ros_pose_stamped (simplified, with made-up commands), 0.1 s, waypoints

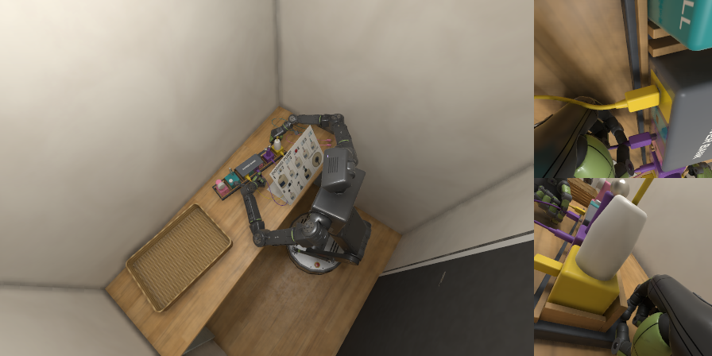R 545 -338 20, 14 31 -94, 64 70 32, 0, tips 17 37 106, 19 57 108, 7 43 75, -10 40 66, -21 39 59. L 505 -76 50, 5 -100 -4, 10 -3 99, 0, tips 17 -38 106, 20 -52 107, 7 -45 62, -10 -43 56, -22 -42 50. Base. Camera 42 524 1449, 26 -37 -89, -88 -46 -7
right_pose: {position: {x: 0.5449, y: -0.3379, z: 0.0195}, orientation: {x: 0.348, y: 0.922, z: 0.171, w: 0.011}}
right_gripper: {position: 0.0000}
right_thumb: {thumb_x: 0.0174, thumb_y: 0.0374, thumb_z: 0.1064}
right_index: {index_x: 0.0187, index_y: 0.0567, index_z: 0.1077}
right_middle: {middle_x: 0.0066, middle_y: 0.0432, middle_z: 0.0746}
right_ring: {ring_x: -0.0095, ring_y: 0.0399, ring_z: 0.0664}
right_little: {little_x: -0.0214, little_y: 0.0391, little_z: 0.0594}
left_pose: {position: {x: 0.5047, y: -0.0759, z: 0.0499}, orientation: {x: 0.718, y: 0.055, z: -0.016, w: 0.694}}
left_gripper: {position: 0.0000}
left_thumb: {thumb_x: 0.0175, thumb_y: -0.0379, thumb_z: 0.1055}
left_index: {index_x: 0.0197, index_y: -0.0523, index_z: 0.1074}
left_middle: {middle_x: 0.0066, middle_y: -0.0452, middle_z: 0.0624}
left_ring: {ring_x: -0.0105, ring_y: -0.0426, ring_z: 0.0556}
left_little: {little_x: -0.0221, little_y: -0.0419, little_z: 0.0505}
base: {forward: 0.0000, left: 0.0000, turn_left: 0.000}

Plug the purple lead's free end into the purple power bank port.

right_pose: {position: {x: 0.5450, y: -0.3379, z: 0.0194}, orientation: {x: 0.348, y: 0.922, z: 0.171, w: 0.011}}
right_thumb: {thumb_x: 0.0173, thumb_y: 0.0375, thumb_z: 0.1064}
right_index: {index_x: 0.0186, index_y: 0.0568, index_z: 0.1078}
right_middle: {middle_x: 0.0066, middle_y: 0.0432, middle_z: 0.0747}
right_ring: {ring_x: -0.0095, ring_y: 0.0399, ring_z: 0.0665}
right_little: {little_x: -0.0214, little_y: 0.0392, little_z: 0.0592}
left_pose: {position: {x: 0.5088, y: -0.0776, z: 0.0510}, orientation: {x: 0.718, y: 0.055, z: -0.016, w: 0.694}}
left_gripper: {position: 0.0011}
left_thumb: {thumb_x: 0.0196, thumb_y: -0.0518, thumb_z: 0.0976}
left_index: {index_x: 0.0217, index_y: -0.0386, index_z: 0.0983}
left_middle: {middle_x: 0.0066, middle_y: -0.0452, middle_z: 0.0623}
left_ring: {ring_x: -0.0107, ring_y: -0.0429, ring_z: 0.0554}
left_little: {little_x: -0.0216, little_y: -0.0419, little_z: 0.0503}
base: {forward: -0.0002, left: -0.0001, turn_left: 0.001}
